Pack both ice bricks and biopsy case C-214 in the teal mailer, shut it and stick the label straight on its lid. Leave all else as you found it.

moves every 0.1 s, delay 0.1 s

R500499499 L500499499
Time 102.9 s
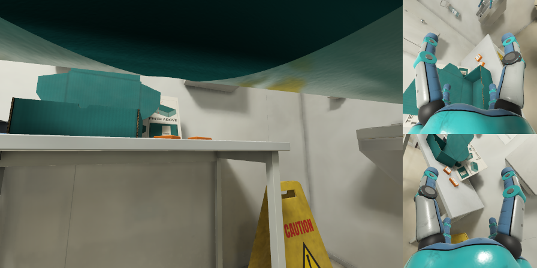C494 R588438332411507544544496590126t500427623i572500623m500572623r428500623e643487259 L419436305588507547547511412126t500573623i573500623m500427623r427500623e370503268 E487493

R500497499 L500497499
R500494498e499500503 L500494498e498495496
R501490498e499498505 L501490498e497491493
R501487498501500500500e499494504 L501486497501500500500e497487492
R500484499e499490503 L500484498e498485492
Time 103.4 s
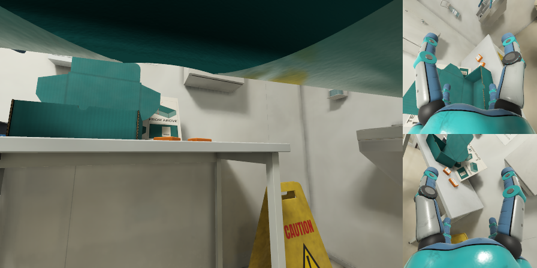C494 R588438332411507544544496590126t500427623i572500623m500572623r428500623e643487260 L419435304588507547547511412126t500573623i573500623m500427623r427500623e369501267 E487493

R500480498e499486503 L500481499e498481492
R500477498e499483503 L500477499e498477492
R500474499e499480504 L500473499e499474493
R500474499e499478503 L500474498e500474493
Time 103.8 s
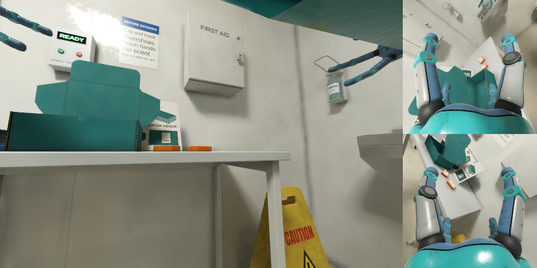C494 R588437331411506544544496590126t500427623i572500623m500572623r428500623e642489262 L419434304588507547546511412126t500573623i573500623m500427623r427500623e368501264 E487493

R500475499e499478501 L501475498e500475493
R500477499e500480500 L501477499e500477494
R500480499e500482499 L500479500e501480494
R501478499e500481499 L500478499e501479494
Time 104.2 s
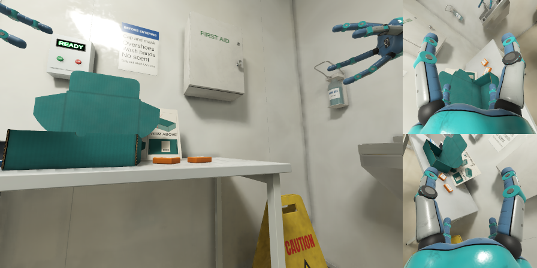C494 R588436331411506544544496590126t500427623i572500623m500572623r428500623e642488263 L420433304588507547547511412126t500573623i573500623m500427623r427500623e368498261 E487493

R501477499e500479500 L500477499e501477494
R500476499e500478500 L500477499e501477494
R500477500e500479500 L500477500e501477495
R500478500e500480499 L500478499e501478495
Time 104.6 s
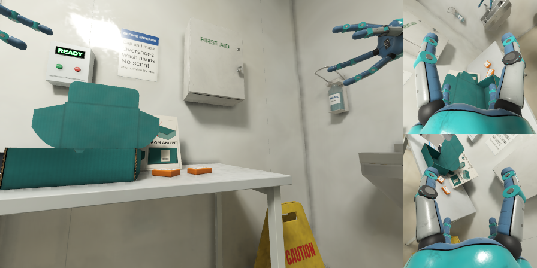C494 R588436332411507544544496590126t500427623i572500623m500572623r428500623e642490263 L419434304588507547547511412126t500573623i573500623m500427623r427500623e369499259 E487493

R500478499e500480499 L500478499e500478495
R500480499e500482499 L500479499e500480495
R500481499e499482500 L500480499e501481496
R500478500e499480500 L501479500e501479496
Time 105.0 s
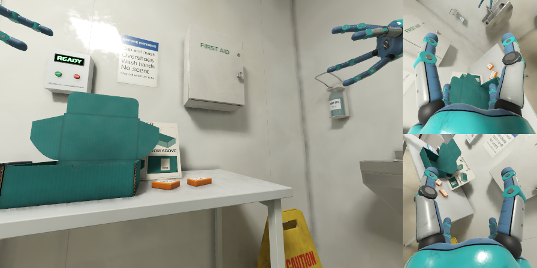C494 R588437332411507544544496590126t500427623i572500623m500572623r428500623e641490263 L419434304588507547547511412126t500573623i573500623m500427623r427500623e369499257 E487493

R500477499e499479500 L500478500e500478496
R500480499e499482500 L500480499e500480496
R500481500e499483500 L500481499e501481496
R501478500e499481501 L500478500e501478496
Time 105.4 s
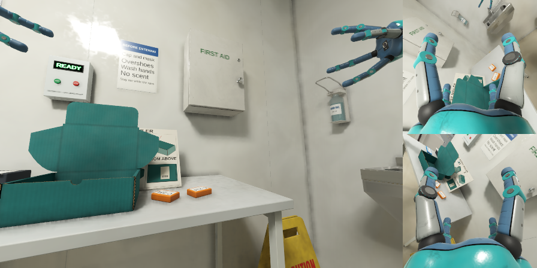C494 R588437332411507545544496590126t500427623i572500623m500572623r428500623e641490264 L419435305588507547546511412126t500573623i573500623m500427623r427500623e369499256 E487493

R501476499e499479501 L500476500e500476496
R500478499e499480500 L500478499e500478496
R499479500e499480500 L500479499e500479496
R500477500e499480501 L500477500e500478497
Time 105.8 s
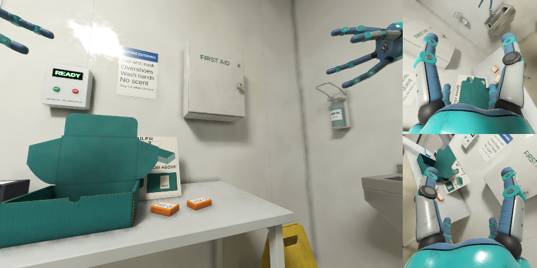C494 R588438332411506545544496590126t500427623i572500623m500572623r428500623e641490264 L419435305588507547546511412126t500573623i573500623m500427623r427500623e369498254 E487493

R500478499e499481501 L500478500e500478497
R500479499e499481501 L500479499e500479497
R500481499e499482501 L500481499e500481497
R500481500e499483501 L500481499e500481497
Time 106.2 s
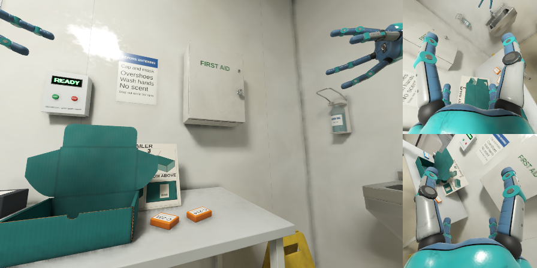C494 R588438333411506545544496590126t500427623i572500623m500572623r428500623e640491265 L419436305588507547547511412126t500573623i573500623m500427623r427500623e369497253 E487493

R500480500e499482501 L500480500e500480497
R500479499e499481502 L500479500e500479497
R501479499e499482502 L500479499e500479497
R501478500e498481502 L501477499e500477497
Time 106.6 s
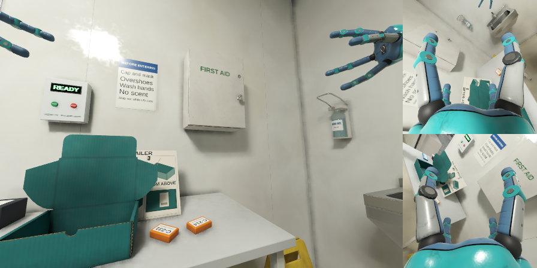C494 R588439333411507545544496590126t500427623i572500623m500572623r428500623e640492265 L419436306588507547547511412126t500573623i573500623m500427623r427500623e369497252 E487493

R500477500e498480502 L501477500e499477497
R500478499e498481503 L500478500e499478497
R500481499499500500500e498483502 L499481499e499480497
R500484500e498485502 L500484499e499483496
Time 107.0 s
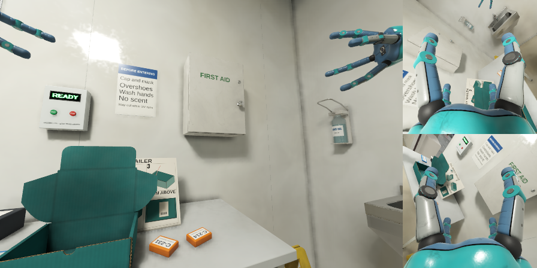C494 R588439333411506545544496590126t500427623i572500623m500572623r428500623e639493266 L419437306588507547547511412126t500573623i573500623m500427623r427500623e369497251 E487493

R500487500e498489502 L500487499e499486496
R500490499e498494502 L500491499e499490497
R500494499e498498503 L500494500e499493499
L500497500
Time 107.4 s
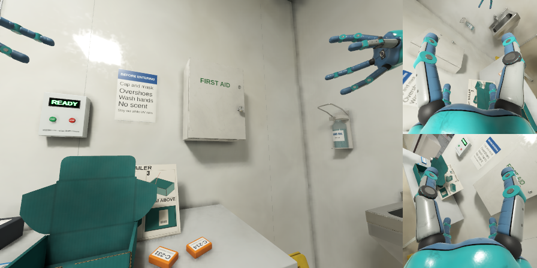C494 R588441334411507545544496590126t500427623i572500623m500572623r428500623e638496267 L419439306588507547547511412126t500573623i573500623m500427623r427500623e368499249 E487493

hold
hold
hold
E509509
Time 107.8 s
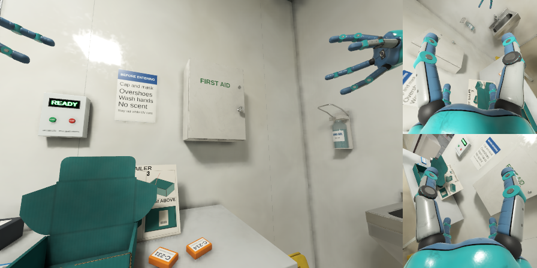C494 R588441334411507545544496590126t500427623i572500623m500572623r428500623e638497268 L419439306588507547547511412126t500573623i573500623m500427623r427500623e368500249 E487493

L501498499499500500500 E533533
E565565
E593594
E605606
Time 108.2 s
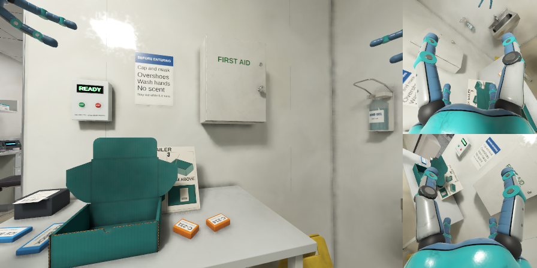C500 R599439322416507554554496584126t500427623i572500623m500572623r428500623e642494251 L428436314592507537537510408126t500573623i573500623m500427623r427500623e371497262 E494499

E596597
E567568
hold
hold
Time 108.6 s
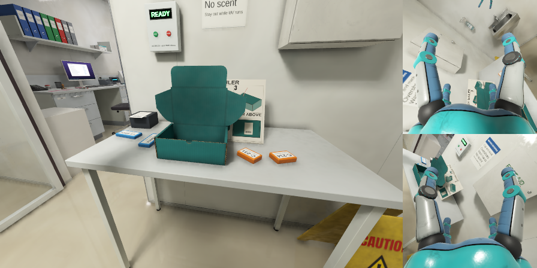C525 R629429272446507584584496554126t500427623i572500623m500572623r428500623e639484190 L470426335600507496495510401126t500573623i573500623m500427623r427500623e397487311 E518524

hold
hold
L499499499
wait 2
B500500503
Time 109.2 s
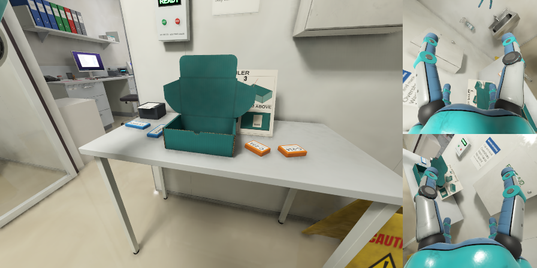C527 R630428269448507585585496552126t500427623i572500623m500572623r428500623e638483186 L473426336599507493492510401126t500573623i573500623m500427623r427500623e399486314 E520526

B500500511
B500500523
R499498499 B500500534
R498498500 L498498499 B500501543
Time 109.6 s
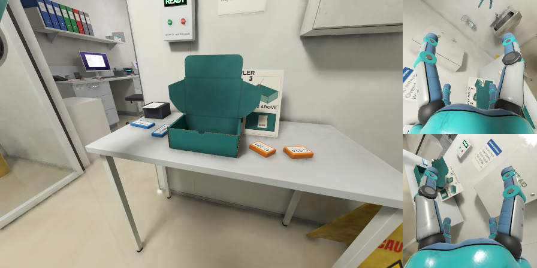C527 R630428269448507585585496552126t500427623i572500623m500572623r428500623e637483184 L473426336599507493492510401126t500573623i573500623m500427623r427500623e401486315 E520526

B500503551
B500504559
R500499500500499500500 B500505566
L499499499 B500507571
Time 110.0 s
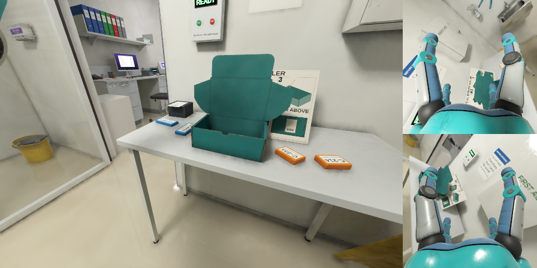C527 R630428269448507585585496552126t500427623i572500623m500572623r428500623e638483186 L473426336599507493492510401126t500573623i573500623m500427623r427500623e399486314 E520526

R499499501 B500509576
B500511579
B500514580
B501516579
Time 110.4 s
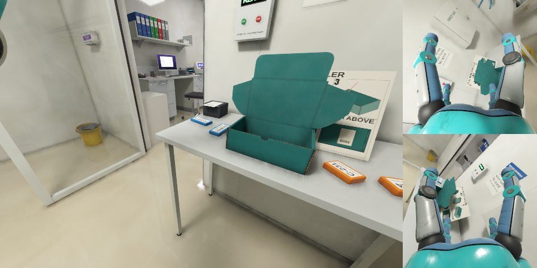C527 R630428269448507585585496553126t500427623i572500623m500572623r428500623e637483182 L473426336599507493492510401126t500573623i573500623m500427623r427500623e402486317 E520526

B502519579
B502521574
B503523570
B504525566
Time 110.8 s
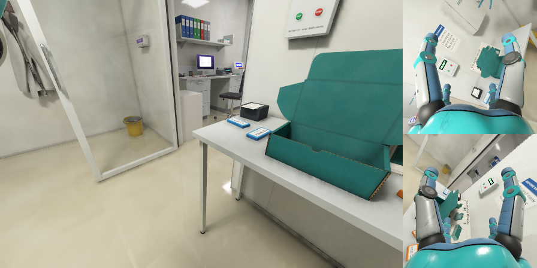C527 R630428269448507585585496553126t500427623i572500623m500572623r428500623e638483187 L473426336600507493492510401126t500573623i573500623m500427623r427500623e399486314 E520526

B504527556
B504528544
R501499497 B503530537
B503531528
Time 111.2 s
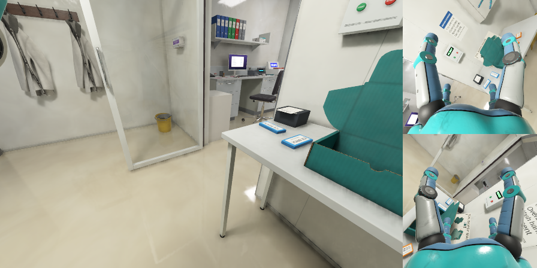C527 R630428269448507585585496553126t500427623i572500623m500572623r428500623e638483187 L473426336599507493492510401126t500573623i573500623m500427623r427500623e399486314 E520526

B502532524
B501533514
L501499499 B503534506
R500498496 B511534506
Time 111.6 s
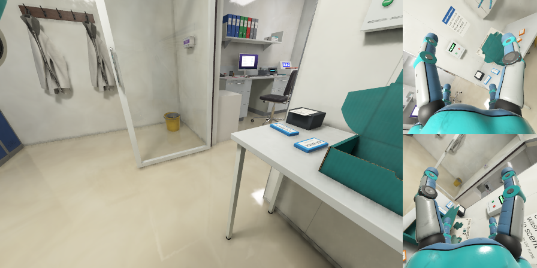C527 R630428269448507585585497553126t500427623i572500623m500572623r428500623e638483186 L473426336599507493492510401126t500573623i573500623m500427623r427500623e399486314 E520526

R499499501500501500500 L499499502 B524534493
B538533483
R504501504 B548532480
B555531479
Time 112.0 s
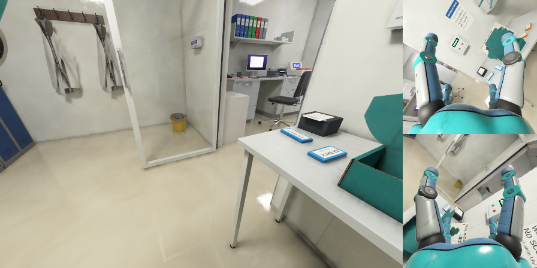C526 R630428268449507585585496552126t500427623i572500623m500572623r428500623e638483187 L473426336600507493493511401126t500573623i573500623m500427623r427500623e400486315 E520526

B559530479
B558529478
L501499499 B553528478
L500498497 B544528478
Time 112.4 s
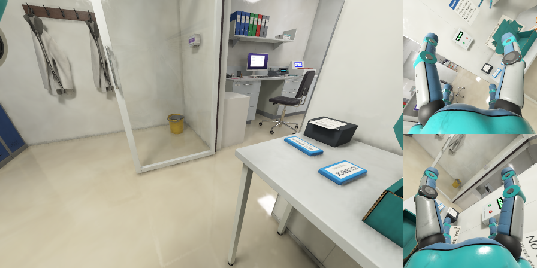C527 R630428269448507585585496552126t500427623i572500623m500572623r428500623e638483186 L473426336599507493492510401126t500573623i573500623m500427623r427500623e399486314 E520526

B532527478
B518527477
R499498495 B507527473
B502527466
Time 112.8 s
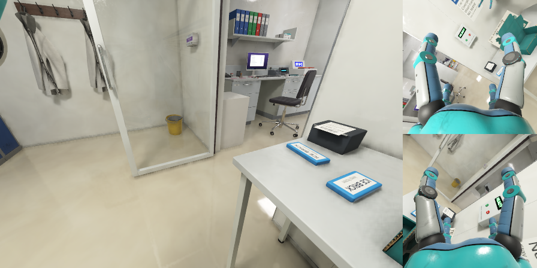C527 R630428269448507585585497552126t500427623i572500623m500572623r428500623e638483187 L473426336599507493492510401126t500573623i573500623m500427623r427500623e398486312 E520526

B500525469
B500524466
B500524457
R500499498 L501499499 B500523448
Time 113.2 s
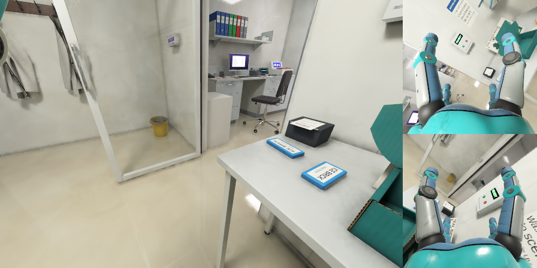C527 R630428269448507585585496552126t500427623i572500623m500572623r428500623e638483189 L473426336599507493492510401126t500573623i573500623m500427623r427500623e398486312 E520526

B500521443
R500499499 B500519436
B500517428
L500498499 B501515424
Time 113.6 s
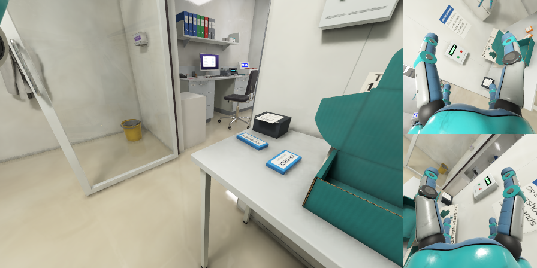C527 R630428268448507585585496552126t500427623i572500623m500572623r428500623e638484186 L473426336599507493492510401126t500573623i573500623m500427623r427500623e400486314 E520526

B502513424
R501499500 B502510422
B502509421
B503506427
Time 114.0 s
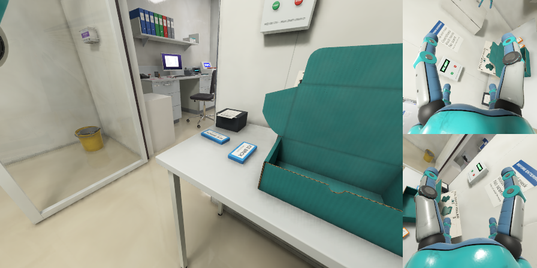C527 R630428268448507585585497552126t500427623i572500623m500572623r428500623e637484186 L474426336599507493492510401126t500573623i573500623m500427623r427500623e400486314 E520526

L500499500 B504504433
B504502437
B503501443
B503499454
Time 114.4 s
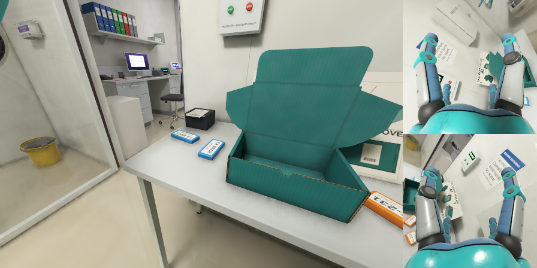C527 R631428268448507585585496552126t500427623i572500623m500572623r428500623e638483186 L474426336599507493492510401126t500573623i573500623m500427623r427500623e400486314 E520526

R499499500 B502498467
L499499500 B501497478
R499499501 B501496489
L497498498
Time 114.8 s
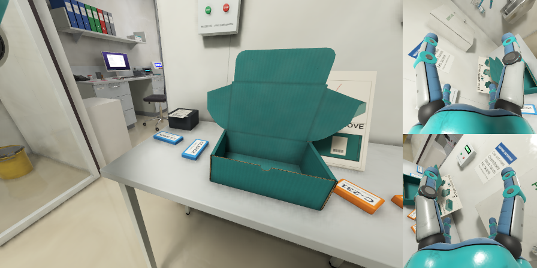C527 R630428268448507585585496552126t500427623i572500623m500572623r428500623e637483186 L474426336599507493492510401126t500573623i573500623m500427623r427500623e400486314 E520526

hold
L499499498
hold
hold
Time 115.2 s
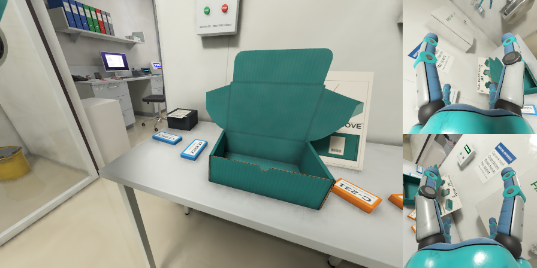C527 R630428268448507585585496552126t500427623i572500623m500572623r428500623e638483186 L473426336599507493492510401126t500573623i573500623m500427623r427500623e399486314 E520526

hold
hold
R500501499 L500501499 B500500500
R500507500e500513508 L500507500e494506498
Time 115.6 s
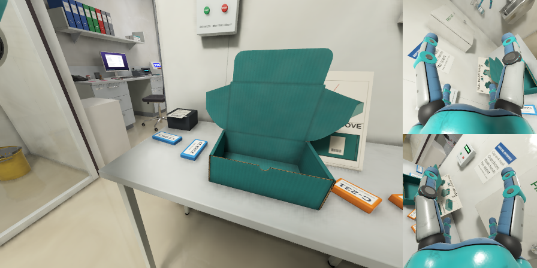C527 R630428268448507585585496552126t500427623i572500623m500572623r428500623e638483186 L473426336599507493492510401126t500573623i573500623m500427623r427500623e399486314 E520526

R500515500e500524513 L500515500e491513498
R499520500e500528512 L499520500e492518499
R499518499e501525509 L500518499e495517500
R499511498e500518508 L500511498e496511500
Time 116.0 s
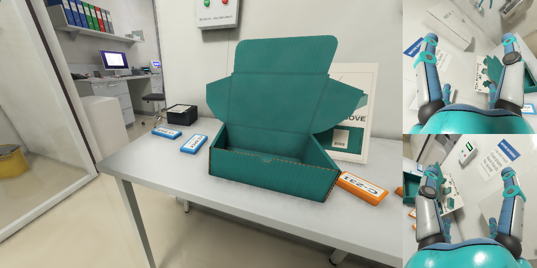C527 R630429269448507585585496552126t500427623i572500623m500572623r428500623e638485190 L473426336599507493492510401126t500573623i573500623m500427623r427500623e397484313 E520526

Re500509506 L499503498e496504499
hold
hold
hold
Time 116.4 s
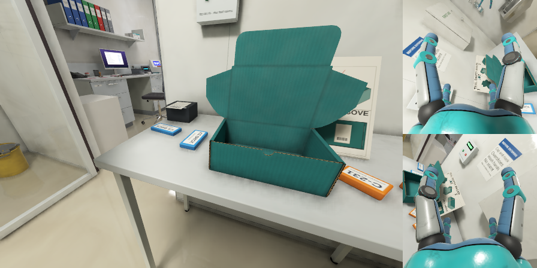C527 R630427268448507585585496552126t500427623i572500623m500572623r428500623e638486192 L473425335600507493492510401126t500573623i573500623m500427623r427500623e395484313 E520526

hold
E497498
E479492
E456484
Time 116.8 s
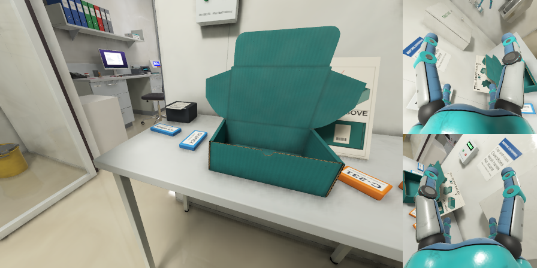C526 R630428269448507585585496552126t500427623i572500623m500572623r428500623e638487193 L473425335600507493493510401126t500573623i573500623m500427623r427500623e395484313 E520526

E442479
E448481
hold
hold
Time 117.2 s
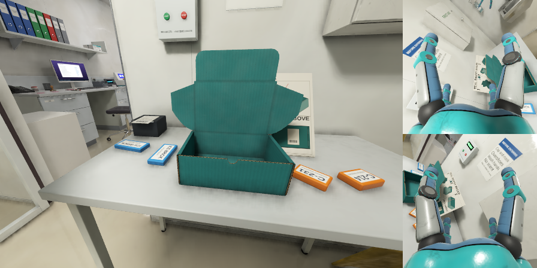C522 R618430296431507572572496569126t500427623i572500623m500572623r428500623e642488223 L450427327599507515514510402126t500573623i573500623m500427623r427500623e379486288 E507521

hold
hold
hold
hold
